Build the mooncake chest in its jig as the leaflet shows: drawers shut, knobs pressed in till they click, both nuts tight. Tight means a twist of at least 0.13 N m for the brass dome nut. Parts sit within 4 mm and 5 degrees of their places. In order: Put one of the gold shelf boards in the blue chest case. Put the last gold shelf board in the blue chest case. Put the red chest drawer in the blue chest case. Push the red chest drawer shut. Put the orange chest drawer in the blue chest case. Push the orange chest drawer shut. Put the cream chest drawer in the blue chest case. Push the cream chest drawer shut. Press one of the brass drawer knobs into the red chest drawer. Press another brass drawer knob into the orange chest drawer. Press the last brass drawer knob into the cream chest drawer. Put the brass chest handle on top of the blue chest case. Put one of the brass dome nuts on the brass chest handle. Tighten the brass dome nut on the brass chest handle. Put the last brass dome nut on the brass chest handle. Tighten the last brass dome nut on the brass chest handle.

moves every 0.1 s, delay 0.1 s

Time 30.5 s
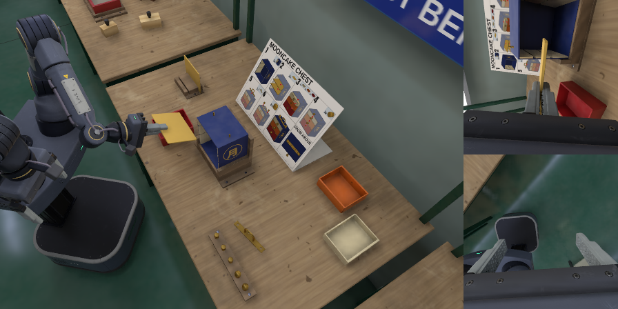C555 R395675340500600500483500402110e318631350 L449715420581534547471594483003e369643443

L516528466510500483500
L519530467510501483500
L522530475509501485500
L523527484507501488500
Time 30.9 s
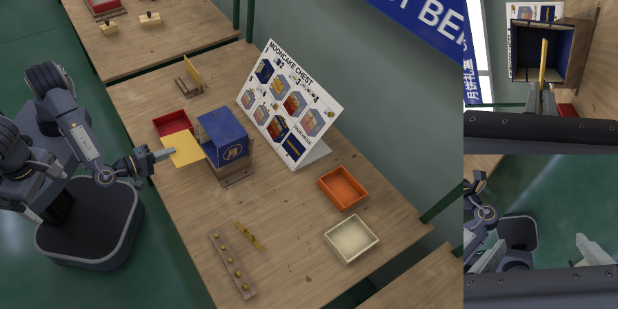C555 R395675340500600500483500402110e318631350 L457727407586507550493600497003e373666421

L516517494504500493500
hold
L500499502
hold
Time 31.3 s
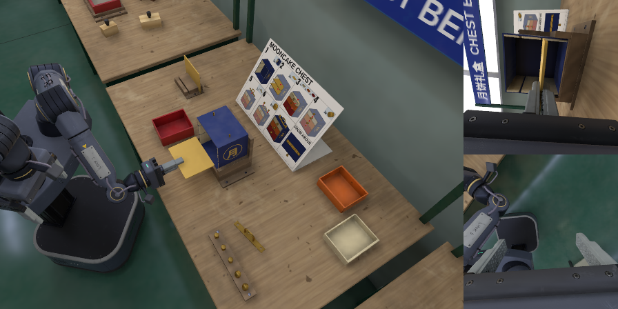C555 R395675340500600500483500402110e318631350 L461731405587500550500600500003e375674417

L499499501500500500500
hold
L499498502
hold
L500499502
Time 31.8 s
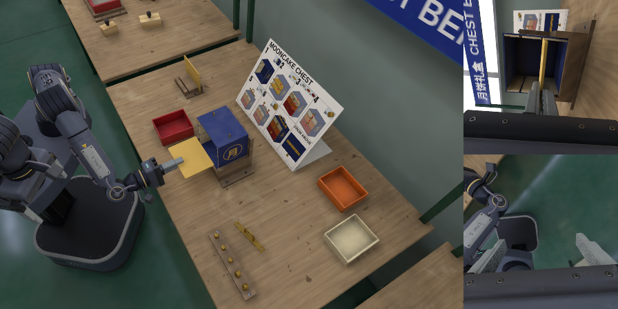C555 R395675340500600500483500402110e318631350 L461731405587500550500600500003e375674417

hold
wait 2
L502498503
L506498505
L509498507
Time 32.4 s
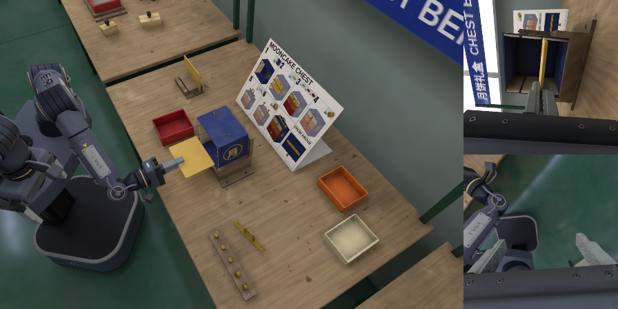C555 R395675340500600500483500402110e318631350 L462731406587500550500600500003e375674417

L509499508
L512499509
L517499512
L521500514
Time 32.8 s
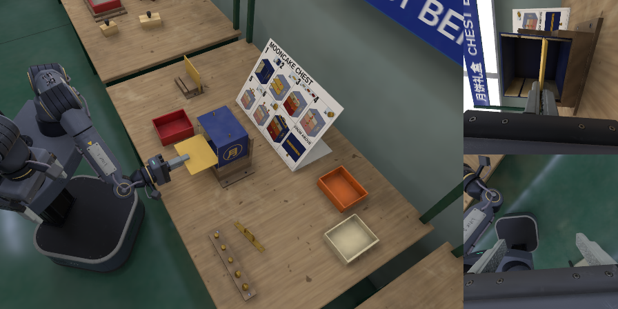C555 R395675340500600500483500402110e318631350 L468731409587500550500600500003e378675419

L524499516
L525499517
L526499517
L527499517
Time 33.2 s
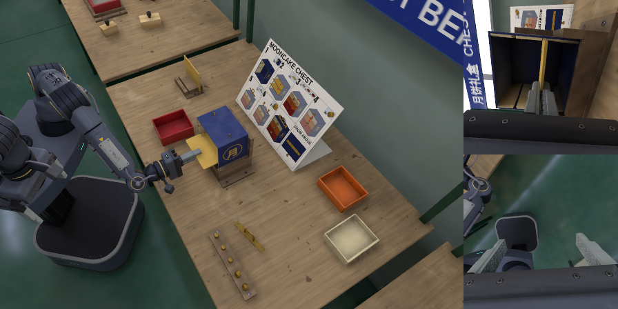C555 R395675340500600500483500402110e318631350 L479731415587500550500600500003e384677422

L525499517
L520499514
L513499509
L506499505
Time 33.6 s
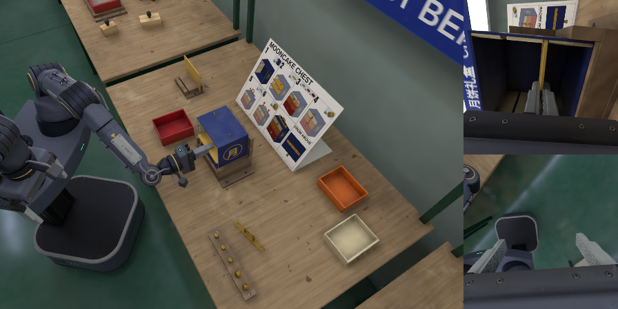C555 R395675340500600500483500402110e318631350 L487731420587500550500600500003e388679425

L501499502
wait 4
L499500502
hold
hold
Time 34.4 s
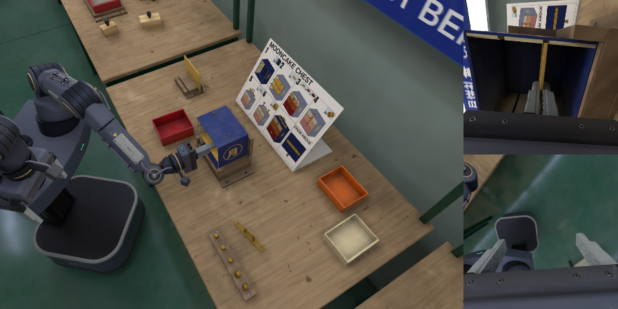C555 R395675340500600500483500402110e318631350 L488731421587500550500600500003e388679425

hold
L499500501500500500514
L499500501500500500511
hold
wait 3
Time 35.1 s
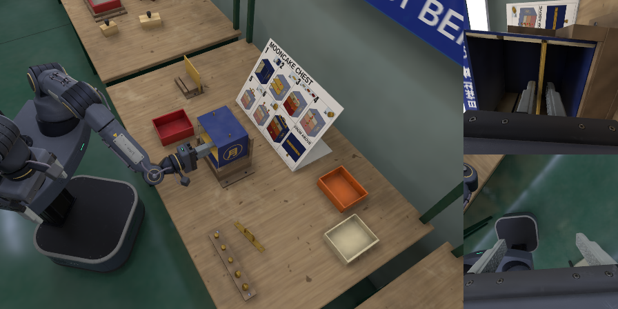C555 R395675340500600500483500402110e318631350 L488732421587500550500600500014e388680425

L493498497
L482498491
L474491487500500500516
L474478489499500501500
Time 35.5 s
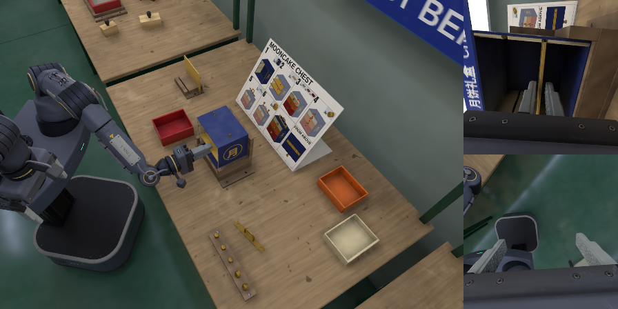C555 R395675340500600500483500402110e318631350 L482731417587500550500600500014e385677423

L477465497498500503500e485464510
L478457508496499506500
L481457520494499509500
L482458528492500512500
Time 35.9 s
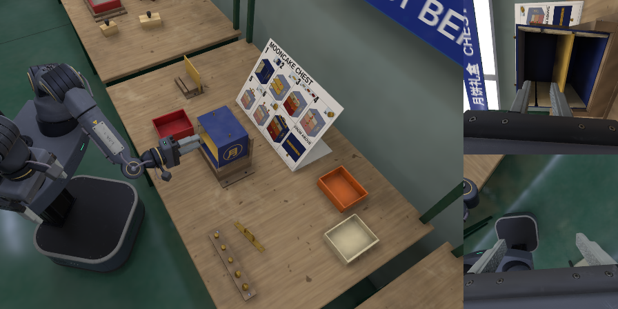C555 R395675340500600500483500402110e318631350 L473715419586509550492600495030e378659431

L484464536491500515500
L485470540491500516500
L487474543491499517500
L488478545490499517500
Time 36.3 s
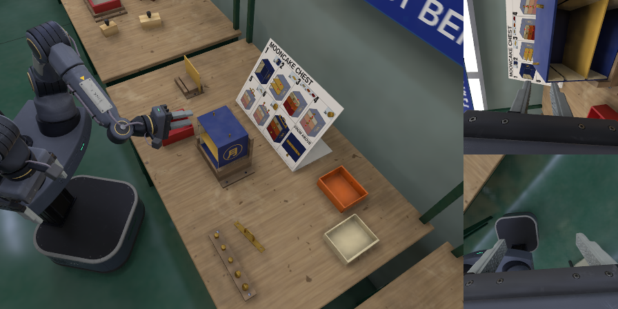C555 R395675340500600500483500402110e318631350 L467702435581534547470594483030e372640453

L489483545490500517500
L489486546490500516500
L490489546490500516500
L491493548490499517500
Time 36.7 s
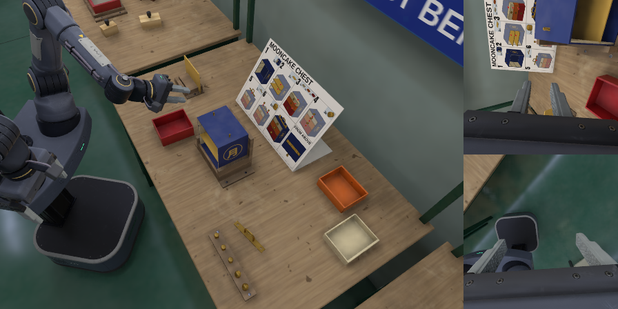C555 R395675340500600500483500402110e318631350 L464696453570558540449581471030e366632476

L493497548490500517500
L494500549490500517500
L494503551490500516500
L494506551490500516500
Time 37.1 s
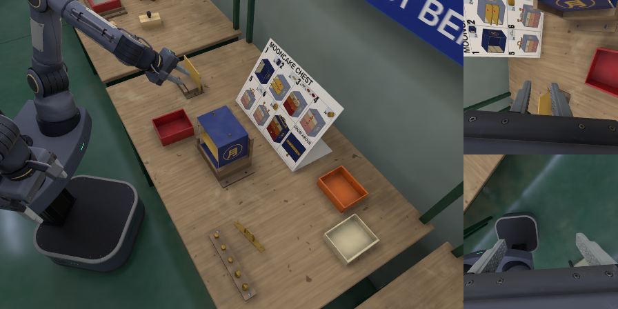C555 R395675340500600500483500402110e318631350 L461696473554579531432562461030e363631491

L495510551491500516500
L496513552491500517500
L497516550491500516500
L497518552491500516500
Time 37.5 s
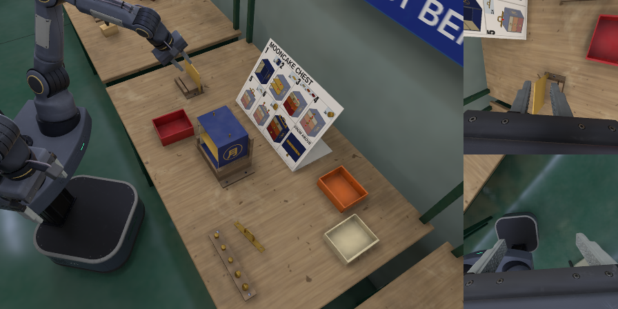C555 R395675340500600500483500402110e318631350 L460702494534592520420539454030e365633499

L498521550491500515500
L498522549491500515500
L498526548492500514500
L498529545492500513500
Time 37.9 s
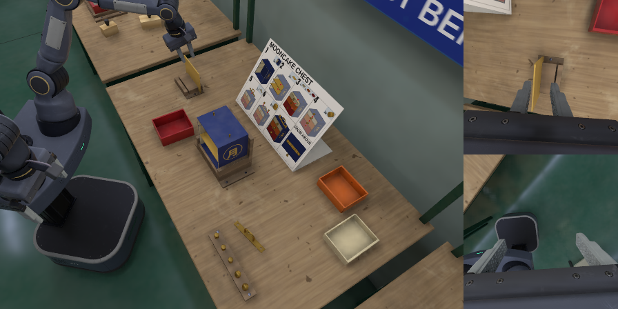C555 R395675340500600500483500402110e318631350 L460711514513599508414515451030e375640504

L498532538493500511500
L498533526495500508500
L498526515498500505500
L499512505
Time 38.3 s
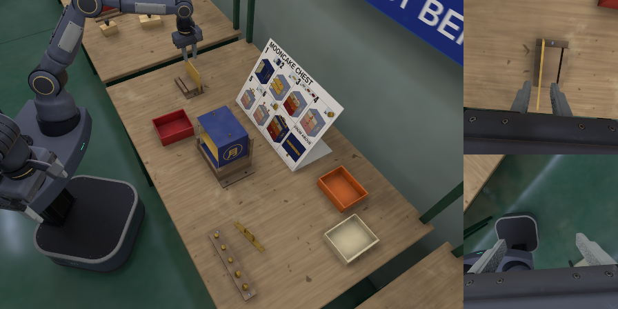C555 R395675340500600500483500402110e318631350 L460724526500600500413500450030e385650510

hold
L499499500
hold
hold
hold
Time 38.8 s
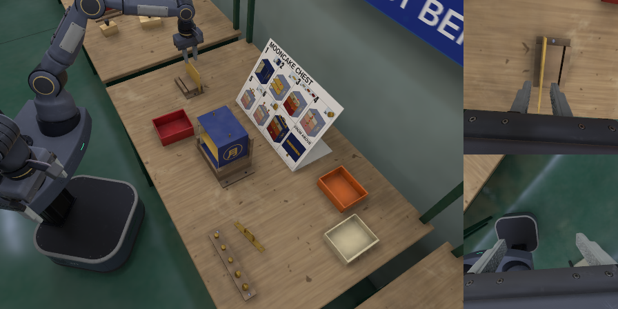C555 R395675340500600500483500402110e318631350 L460725526500600500413500450030e385650510

L499499499
hold
L499498499
hold
L499499499
L499501499
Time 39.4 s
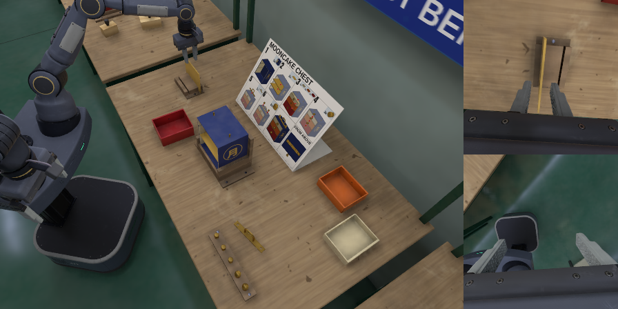C555 R395675340500600500483500402110e318631350 L460724526500600500413500450030e385650510

L499509499
L499517499
L498518500
L499515500
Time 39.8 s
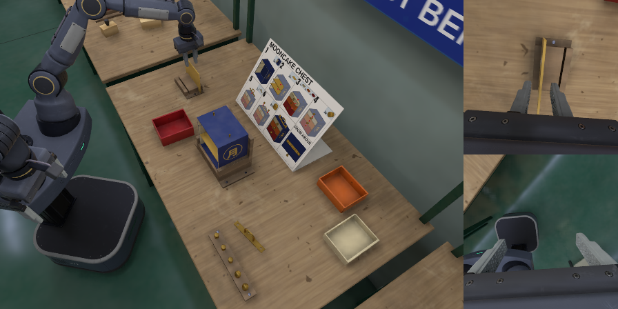C555 R395675340500600500483500402110e318631350 L460730526500600500413500450030e386651510

L499513500
L499512499
L499507499
L499502500
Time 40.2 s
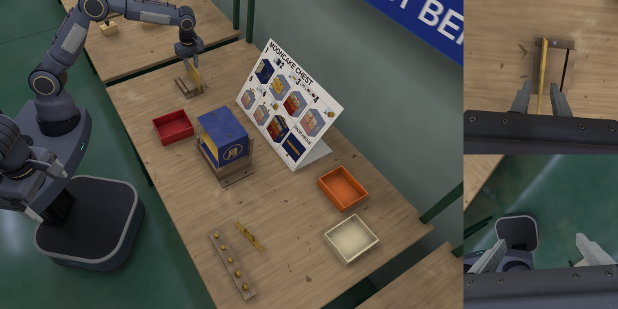C555 R395675340500600500483500402110e318631350 L460735526500600500413500450030e387652510

hold
L499499500499500500470
hold
hold
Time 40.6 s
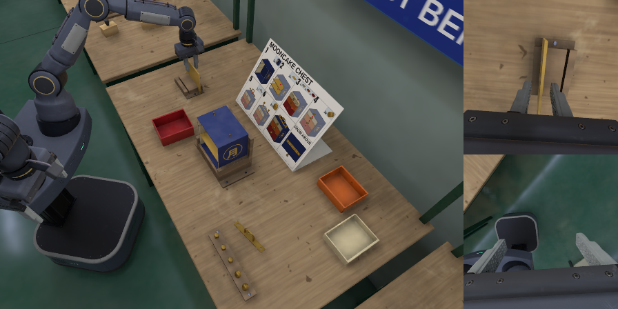C555 R395675340500600500483500402110e318631350 L460735526500600500413500450030e387652511

hold
hold
hold
L499498500
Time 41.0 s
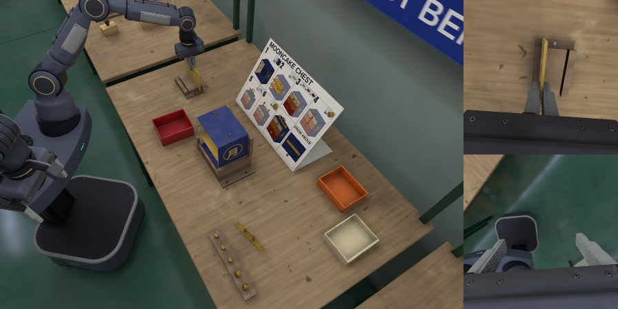C555 R395675340500600500483500402110e318631350 L460735526500600500413500450003e387652511

L499490500
L499480500
L499470499
L499463497501500499500
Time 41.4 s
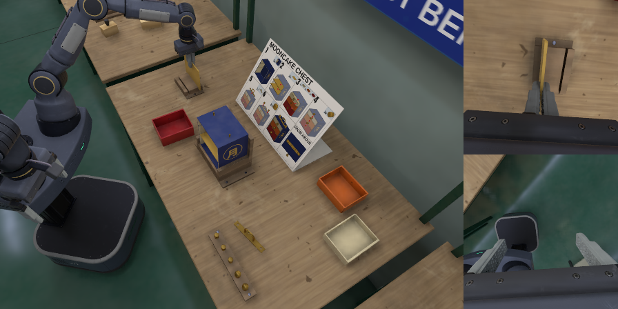C555 R395675340500600500483500402110e318631350 L460728526500600500413500450003e385651510

L499454493502500498500
L498449488502500497500
L498448479503500494500
L498453472505500492500
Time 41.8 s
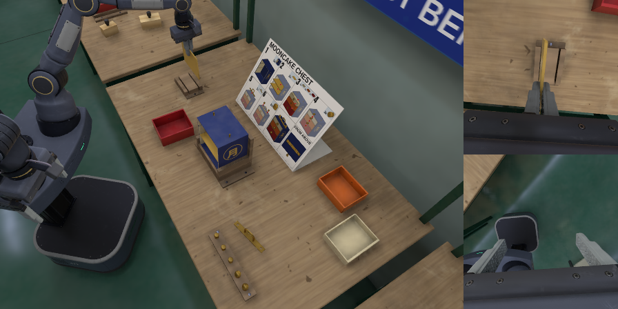C555 R395675340500600500483500402110e318631350 L460709521505600503413506450003e380644507

L498459462506500490500
L498467456507500488500
L498475451508500486500
L498482449508500485500
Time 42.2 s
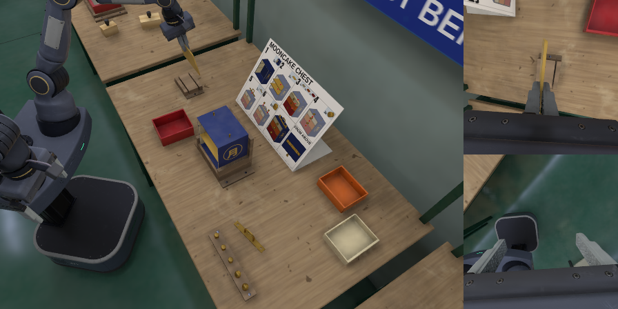C555 R395675340500600500483500402110e318631350 L459695504522597513416525452003e368636501

L498487446509500485500
L498491445509500484500
L498494446509501484500
L498496446509501484500
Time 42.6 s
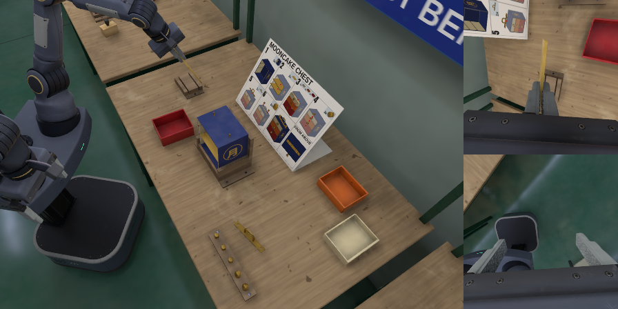C555 R395675340500600500483500402110e318631350 L459691482542587524424549457003e361631496

L498497445510500484500
L498499446510500484500
L498501446510500483500
L498503447509500482500
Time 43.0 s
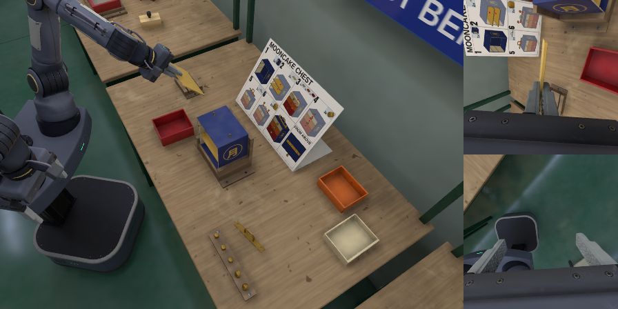C555 R395675340500600500483500402110e318631350 L458690459561571535438571466003e362630485

L498504449509500483500
L498505450510500483500
L498508450510500483500
L499510451510500483500
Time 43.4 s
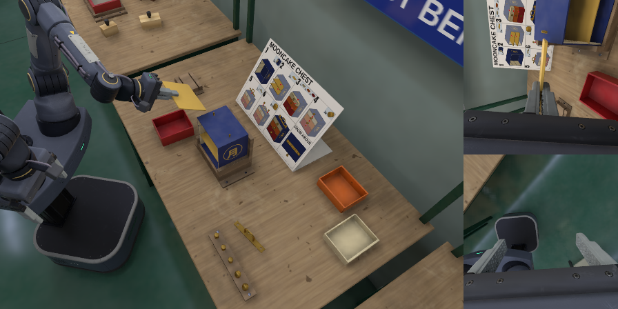C555 R395675340500600500483500402110e318631350 L457693438576548544458588476003e365633467

L499513451510500483500
L499515453510500483500
L500519456509500483500
L502525457509500483500
